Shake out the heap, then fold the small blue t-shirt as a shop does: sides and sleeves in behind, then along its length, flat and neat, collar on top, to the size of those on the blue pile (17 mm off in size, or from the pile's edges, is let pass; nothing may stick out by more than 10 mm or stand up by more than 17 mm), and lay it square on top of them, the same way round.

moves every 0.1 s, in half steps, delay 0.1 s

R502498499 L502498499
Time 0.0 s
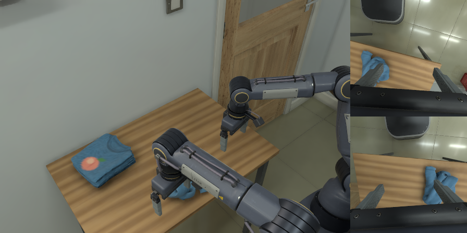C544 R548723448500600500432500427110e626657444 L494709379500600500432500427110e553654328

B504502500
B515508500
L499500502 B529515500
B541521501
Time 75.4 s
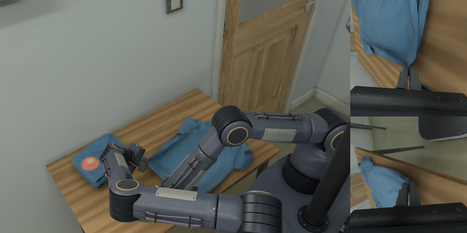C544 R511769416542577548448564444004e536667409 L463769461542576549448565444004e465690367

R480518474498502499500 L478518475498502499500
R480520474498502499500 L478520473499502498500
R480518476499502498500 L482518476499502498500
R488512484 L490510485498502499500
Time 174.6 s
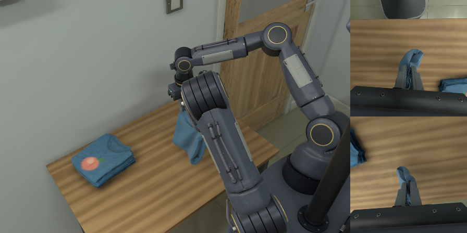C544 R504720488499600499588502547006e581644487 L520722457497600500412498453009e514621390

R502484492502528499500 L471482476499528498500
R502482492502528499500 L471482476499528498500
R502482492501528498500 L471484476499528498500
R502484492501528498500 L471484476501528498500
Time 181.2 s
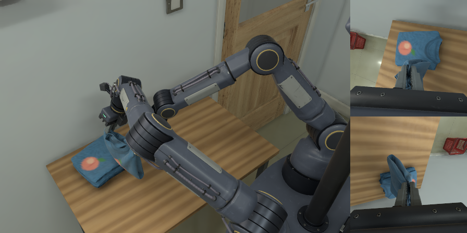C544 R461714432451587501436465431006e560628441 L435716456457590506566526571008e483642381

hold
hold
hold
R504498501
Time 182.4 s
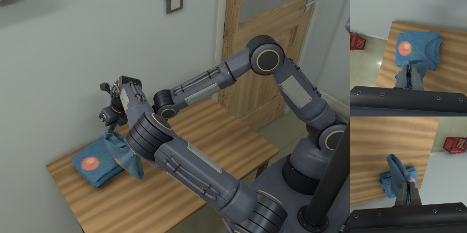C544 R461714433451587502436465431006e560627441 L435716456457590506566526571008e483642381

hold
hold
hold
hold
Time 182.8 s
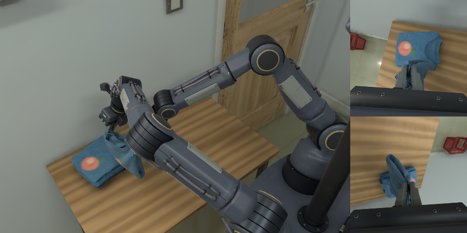C544 R461714433451587502436465431006e560627441 L435716456457590506566526571008e483642381

hold
hold
hold
hold
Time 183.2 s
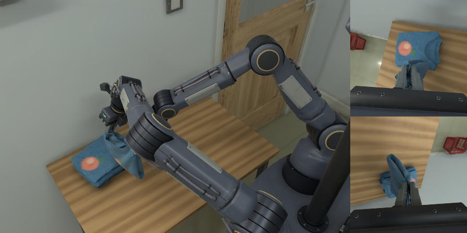C544 R461714433451587502436465431006e560627441 L435716456457590506566526571008e483642381

hold
B505503500
B515509500
B528518500
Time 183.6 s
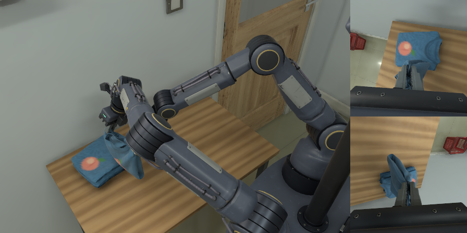C544 R460714433450587502437465431006e557628441 L434715457457590506566527571008e480642381

R495504503 B538525500
B545529500
B549531500
L502496499 B548530499
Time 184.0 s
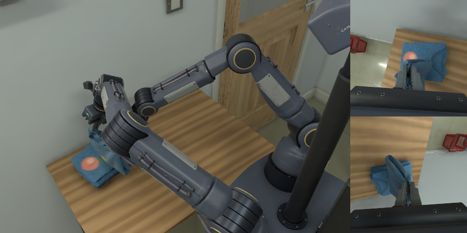C544 R443714436451587501436465431006e542628444 L417716460457590506566527571008e465643384

B543527499
B532520500
B520513500
hold
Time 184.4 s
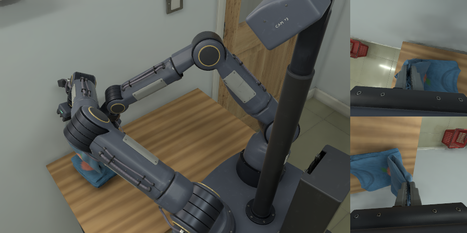C544 R421715441451587502436465431006e520627448 L394716464457590506566526571008e443642388

hold
hold
hold
hold
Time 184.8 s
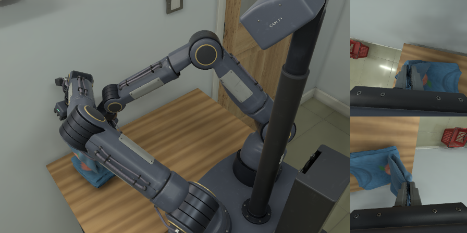C544 R421714441450587502436465431006e519627448 L395715464457590506566527570008e442642388

hold
hold
hold
hold
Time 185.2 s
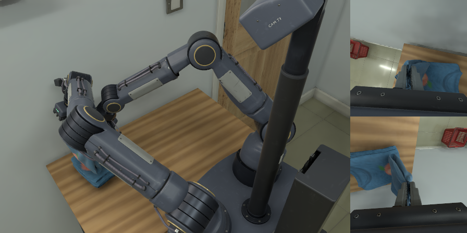C544 R420714441451587502436465431006e519628448 L394716464457590506566526571008e442642388

hold
hold
hold
hold
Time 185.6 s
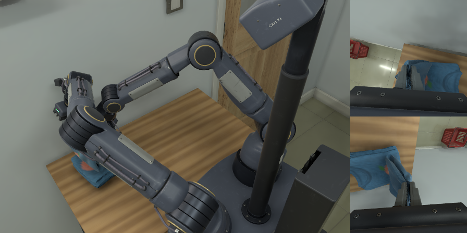C544 R420714441451587502436465431006e519628448 L394716464457590506566526571008e442642388

hold
hold
hold
hold
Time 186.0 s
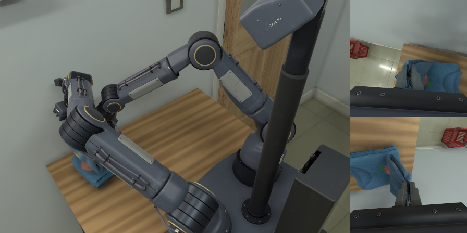C544 R420714441451587502436465431006e519628448 L394716464457590506566526571008e442642388

hold
hold
hold
hold
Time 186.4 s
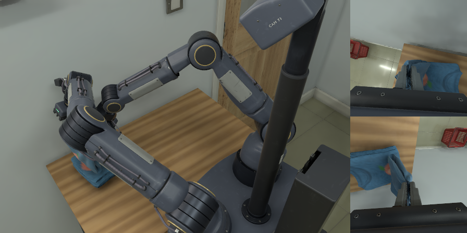C544 R420714441451587502436465431006e519628448 L394716464457590506566526571008e442642388

hold
hold
hold
hold
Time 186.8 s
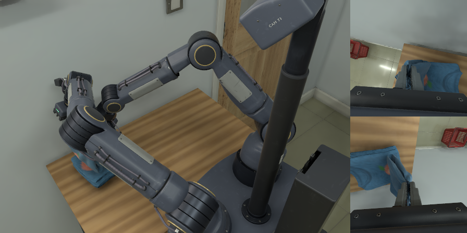C544 R420714441451587502436465431006e519628448 L394716464457590506566526571008e442642388

hold
hold
hold
hold
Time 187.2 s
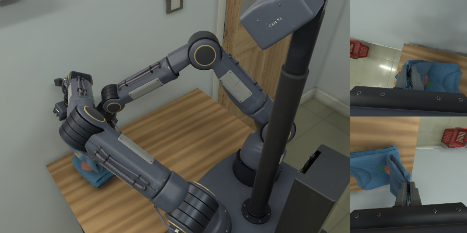C544 R420714441451587502436465431006e519628448 L394716464457590506566526571008e442642388

hold
hold
hold
hold
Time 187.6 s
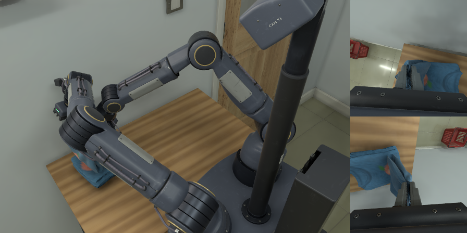C544 R420714441451587502436465431006e519628448 L394716464457590506566526571008e442642388

hold
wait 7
R491502487499500502500 L491502487
R480504474497500503500 L480504476
R474506466496500505500 L472506467502500501500
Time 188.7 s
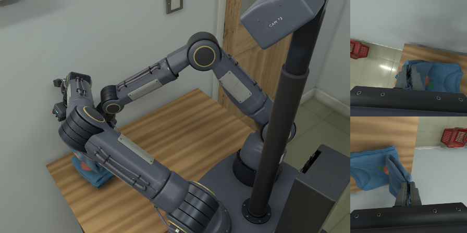C544 R418715438450587501437464431006e517629447 L392717462457590506566526571008e442642387

R474506466496502505500 L473506470
R474504466496502505500 L473504470502502501500
R474504466496500505500 L475504470
R476504468496500505500 L475504470
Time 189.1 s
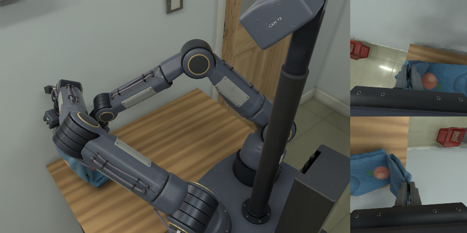C544 R412717431447585499438461432006e513632443 L385718455457590508566526571008e440642381

R476504468496502505500 L474506472502500501500
R476504468496502505500 L474506472
R477506469496500505500 L475506470502500501500
R485512479496500505500 L484512481
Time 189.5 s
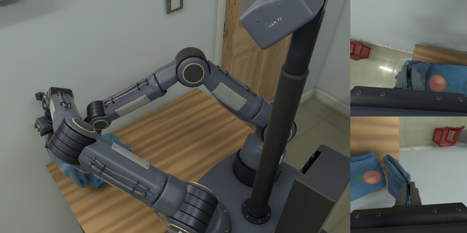C544 R406718425444583498439457434006e509636439 L379720449457590509566525571008e438643377

R494522490496500505500 L494522492497502503500
R499526496496500505500 L501528498
R501526498495500503500 L501526498497500503500
R501526496495500503500 L499526496497500503500
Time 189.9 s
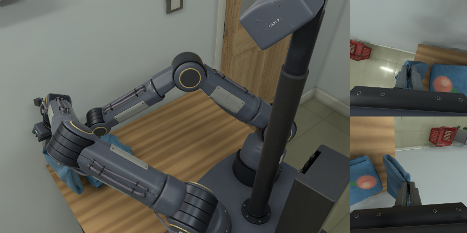C544 R404724423442581495440454435006e507639439 L378725448456589507566527570008e437645378

R501526496497500503500 L501526496496500505500
R501528496497500503500 L501526496496500505500
R502526499497500503500 L502526499497502503500
R509516507496500505500 L509518507495502503500
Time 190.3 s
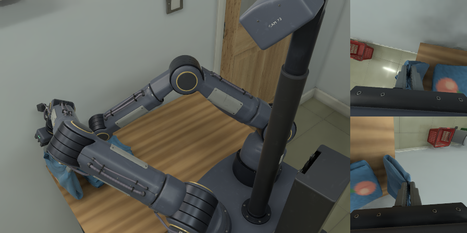C544 R404729422441580493441451436006e506641439 L377731447453588505565530570008e437646380

R517506515496500505500 L517508515495500505500e500512521
R523502521495500503500 L523500523495500505500
R525502523495500503500 L523502523495500505500
R523502523497500503500 L521502520496500505500
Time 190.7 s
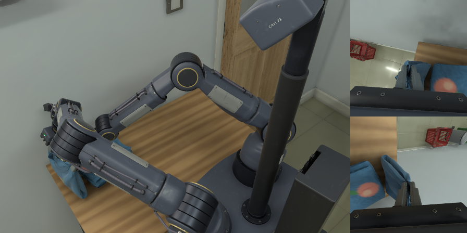C544 R408731426438578491442447438006e507640443 L381733451451587502564535569008e437648385

R522502518497500503500 L521502520496500505500
R521504520497502503500 L521502520495502505500
R523502521495502505500 L521502520495502505500
R523502521495500505500 L522504518495500505500
